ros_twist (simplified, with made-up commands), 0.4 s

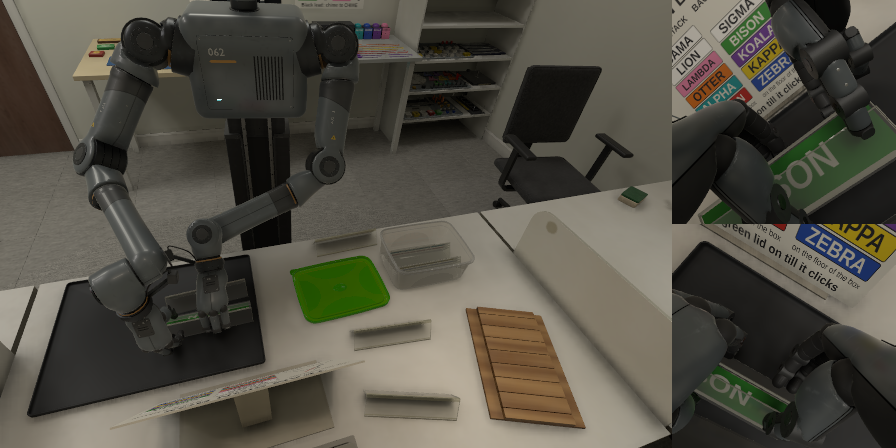R 530 -201 43, -60 10 -79, 80 13 -59, 28, tips 16 21 124, 25 63 124, 6 69 124, -13 41 61. L 520 -119 25, 12 2 -99, -98 -14 -12, 45, tips 16 7 123, 24 -54 122, 6 -54 120, -13 -53 118. Base. Camera 1027 47 814, -72 16 -68, 16 99 7

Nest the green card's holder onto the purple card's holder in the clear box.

right_twist: {linear: {x: -0.009, y: -0.114, z: 0.101}, angular: {x: 0.02, y: -0.11, z: 0.02}}
right_gripper: {position: 0.040}
right_thumb: {thumb_x: 0.000, thumb_y: -0.007, thumb_z: 0.000}
right_index: {index_x: 0.003, index_y: 0.029, index_z: 0.001}
right_middle: {middle_x: 0.000, middle_y: 0.013, middle_z: 0.000}
right_ring: {ring_x: 0.000, ring_y: -0.003, ring_z: 0.009}
left_twist: {linear: {x: 0.001, y: 0.001, z: 0.007}, angular: {x: 0.00, y: 0.00, z: 0.00}}
left_gripper: {position: 0.029}
left_thumb: {thumb_x: 0.000, thumb_y: 0.000, thumb_z: 0.000}
left_index: {index_x: 0.000, index_y: 0.000, index_z: 0.000}
left_middle: {middle_x: 0.000, middle_y: 0.000, middle_z: 0.000}
left_ring: {ring_x: 0.000, ring_y: 0.000, ring_z: 0.000}
cmd_vel: {linear: {x: 0.000, y: 0.000}, angular: {z: 0.000}}
